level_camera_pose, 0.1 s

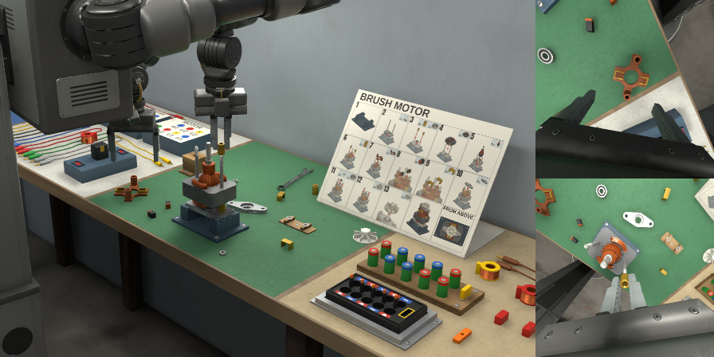R -96 580 1535, 0 100 1, 99 0 15, 15. L -332 706 1766, 0 100 0, -100 0 0, 98. Base. Camera 1678, 0 40 92, 100 -1 0
R476645634500600501599500515015 L417676691500600500400500500098 B500500500

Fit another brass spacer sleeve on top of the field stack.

R476646634500600501599500515012
